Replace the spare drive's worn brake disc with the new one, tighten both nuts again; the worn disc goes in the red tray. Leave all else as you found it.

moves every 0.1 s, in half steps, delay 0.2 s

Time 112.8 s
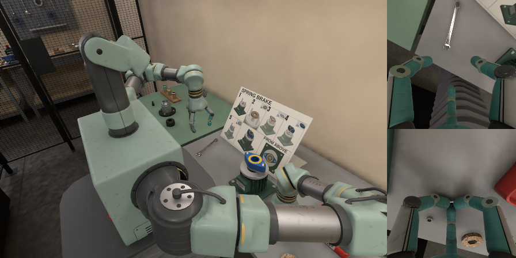C534 R559688364501600500548500413007t500488632i510507632m490505632e573595303 L492638463500600500600500505081t500549647i542476647m458476647e428580493

R499474497t500499500i501500500m499500500 L552496440500486500500m499499500
R499442497t500498500i502501500m498501500 L569496423500482500500
R500414493500506500500t500491500i508504500m492505500 L579496410500480500500
R505390475500524500500t500490500i509504500m491505500 L585496404500478500500
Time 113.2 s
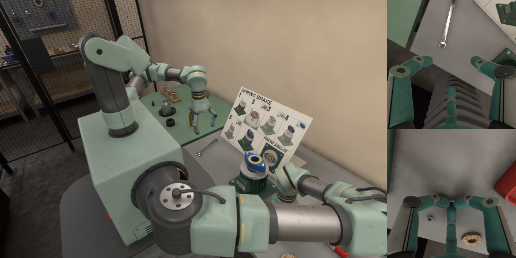C534 R559686364501600500548499413009t500487632i510508632m490506632e574594303 L496638458500600500600500510081t500549647i542476647m458476647e435580493

R509380454500546500500t500492500 L584496401500476500500t500501500i501499500m499500500
R516380430500568500500 L586498402501476498500
R520386416500584500500 L587496401501476498500
R524390409500592500500 L587498401501476498500
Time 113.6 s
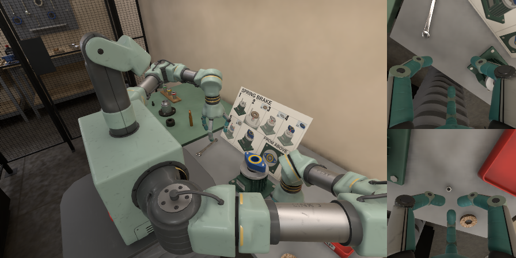C534 R560671361501600500539500408026t500478632i518511632m482510632e574584297 L510638443499600500598501522082t500549647i542476647m458475647e457581489

R523394407502594501500 L586496402498476499500t500501500i501499500m499499500
R523398411500590500500m500501500 L585498404498476499500
R519408421499582502500 L584496406498478499500
R514428438499564502500 L578498412501480498500
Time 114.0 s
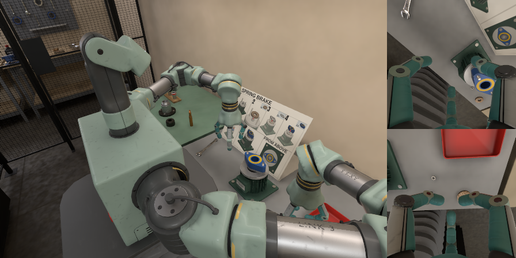C534 R565650344501600501483501402029t500477632i519512632m480511632e567575273 L527638425500600500593500537084t500550647i543475647m457475647e483583476

R508450458499544502500 L569498423501482498500
R503472479500524500500 L551498442501486498500
R500486493498510499500 L532498461498490499500
L516498481498494499500
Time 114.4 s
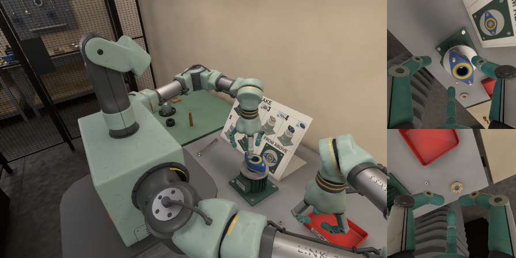C534 R568639334500600501449501414029t500477632i519512632m480512632e562572264 L541638410500600501588500548085t500550647i543475647m456475647e497583463

hold
hold
hold
L497496498
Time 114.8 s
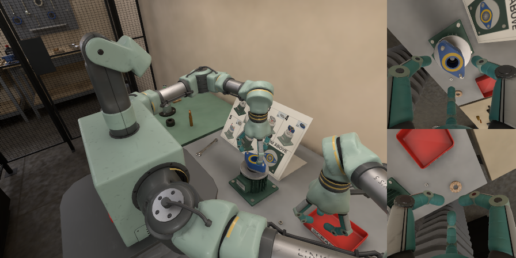C534 R568638334501600500447500415029t500477632i519512632m480512632e562572264 L544638407500600500586500551085t500550647i543475647m456475647e499583460

hold
hold
hold
R495496504 L495498504
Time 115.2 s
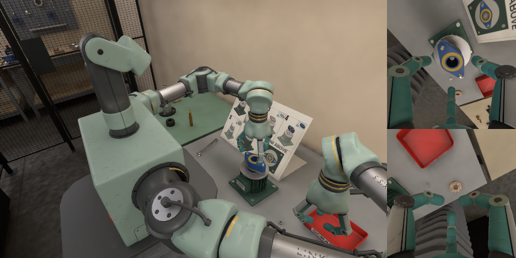C534 R568638333501600500447500415029t500477632i519512632m480512632e562572264 L544638406500600500586500551085t500550647i543475647m456475647e499583460

L494498506
R495496504
hold
hold
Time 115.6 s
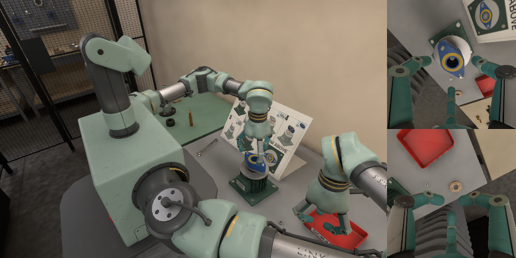C534 R568638334501600500447500415029t500477632i519512632m480512632e562572264 L544638407500600500586500551085t500550647i543475647m456475647e499583461

hold
Rt500498502i502501502m498501502
Rt500487510i512506510m489506510
Rt500466516i530517516m470517516
Rt500451513i542524513m459524513
Rt500457505i538522506m462522506
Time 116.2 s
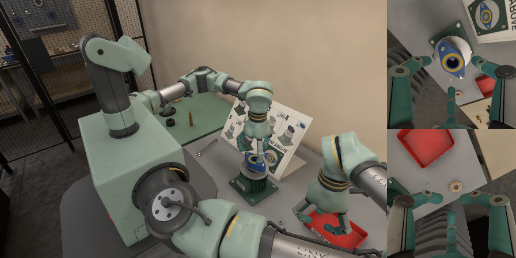C534 R568638334501600500447500415042t500470638i525515638m475515638e562572264 L544638407500600500586500551085t500550647i543475647m456475647e499583461

Rt500471499i527515499m473515499
Rt500487498
hold
Rt500499499
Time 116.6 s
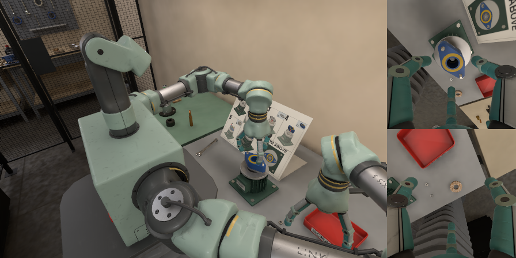C534 R568638334501600500447500415141t500421648i568539648m432539648e562572264 L544638407500600500586500551085t500550647i543475647m456475647e498583461

L497502501
L497510501
L497526501
L497542501
L497554501
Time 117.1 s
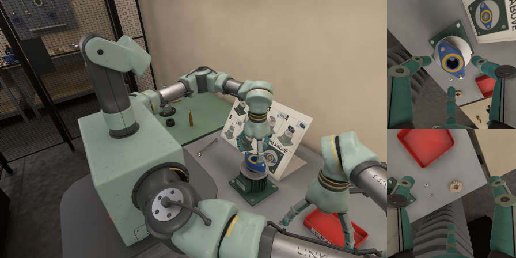C534 R568638334501600500447500415142t500418647i571541647m429541647e562572264 L544639407500600500586500551085t500550647i543475647m456475647e498584461

L497560501
L497556501
L496546500
L496534500
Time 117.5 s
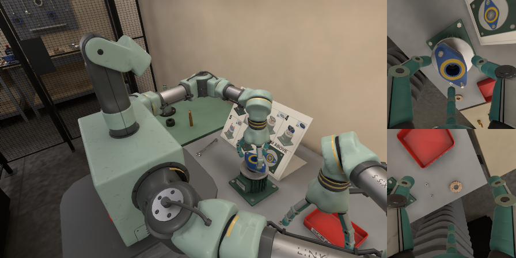C534 R568638334501600500447500415142t500418647i571541647m429541647e562572264 L544648407500600500586500551085t500550647i543475647m456475647e498591461

L497524501
L497516501
hold
hold
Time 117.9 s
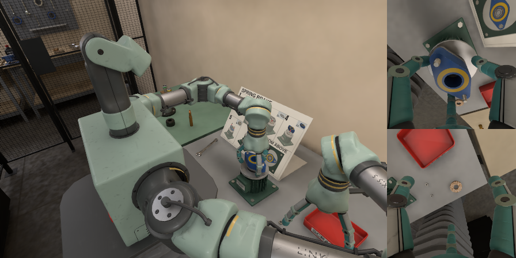C534 R568638334501600500447500415142t500418647i571541647m429541647e562572264 L544654407500600500586500551085t500550647i543475647m456475647e498594460

hold
Lt500495500i496503500m504502500
hold
hold
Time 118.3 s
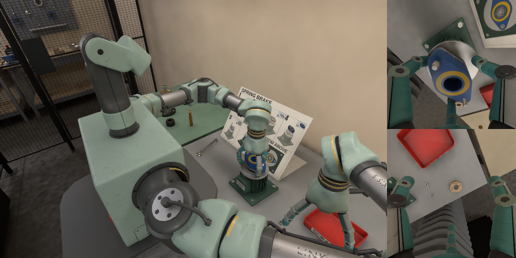C534 R568638334501600500447500415142t500418647i571541647m429541647e562572264 L544655407500600500586500551085t500550647i543475647m457475647e498595460

Lt500495500i496503500m504503500
Lt500495500i496502500m504503500
Lt500495500i495503500m504503500
Lt500494500i495503500m505503500
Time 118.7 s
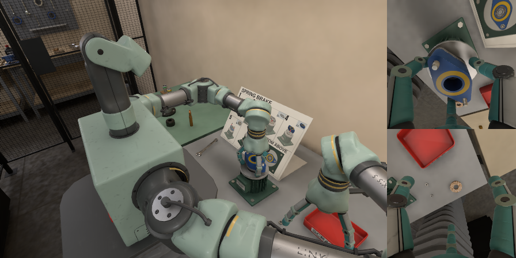C534 R568638334501600500447500415142t500418647i571541647m429541647e562572264 L544655407500600500586500551073t500544647i539478647m461477647e498595460

Lt500494500i495503500m505503500
Lt500494500i495503500m505503500
Lt500499499i499500499m505503499
Lt500495499i495503499
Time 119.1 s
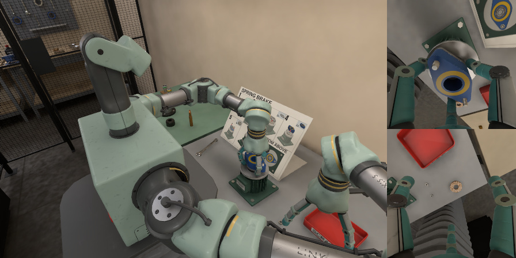C534 R568638334501600500447500415142t500418647i571541647m429541647e562572264 L544655407500600500586500551062t500538647i534480647m466481647e498595460

Lt500490497i488507497m511506497
Lt500484495i482511494m517510494
Lt500483495i482512494m518511494
Lm515511494
Li485513494m514512494
hold
Lm513512495
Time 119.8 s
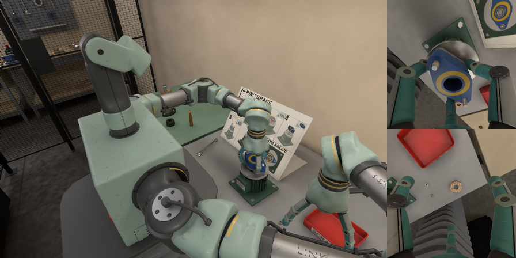C534 R568638334501600500447500415142t500418647i571541647m429541647e562572264 L544655407500600500586500551056t500537647i530481646m471481646e498595460

hold
L494492499
L492486498i486514494m513513495
L492474498
L494460499
L494448499i487514494m511512495
L495438501
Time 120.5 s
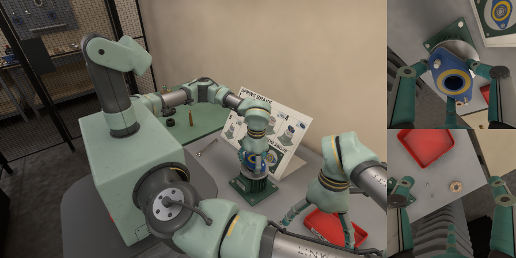C534 R568638334500600500447500415142t500418647i571541647m429541647e562572264 L544653407500600500586500551056t500538647i530482646m471482646e498593461

L495438501
L495438501
L496446500i488514495m510512496
L496454500
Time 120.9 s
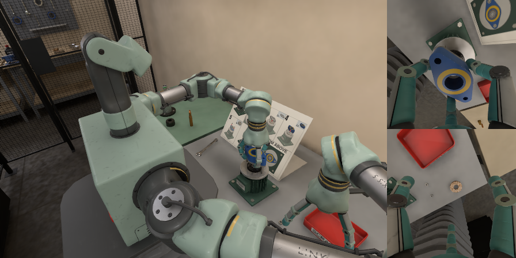C534 R568638334501600500447500415142t500418647i571541647m429541647e562572264 L543645407500600500586500551056t500539647i530483646m471483646e498587461

L496466500
hold
Lm508512496
hold
